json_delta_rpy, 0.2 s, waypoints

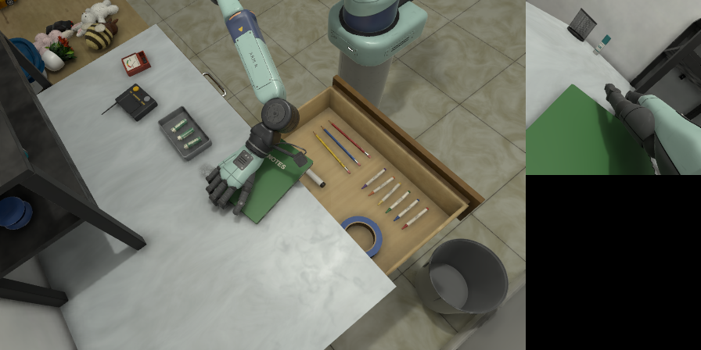R 632 178 123, 43 0 -90, 89 15 43, 0, tips 64 95 80, 23 81 105, 4 84 111, -13 79 106, -32 68 91. Camera 697 554 940, -17 -42 -89, -80 59 -12

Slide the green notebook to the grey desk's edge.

{"arm": {"position": {"x": -30.4, "y": -16.2, "z": 44.9}, "rotation": {"roll": -0.4, "pitch": 0.3, "yaw": -7.0}, "thumb": {"thumb_x": -0.6, "thumb_y": 0.3, "thumb_z": -0.2}, "index": {"index_x": 0.0, "index_y": -0.1, "index_z": 0.0}, "middle": {"middle_x": 0.0, "middle_y": 0.2, "middle_z": 0.0}, "ring": {"ring_x": 0.1, "ring_y": -1.1, "ring_z": -0.7}, "little": {"little_x": 0.5, "little_y": 0.6, "little_z": 0.8}}}
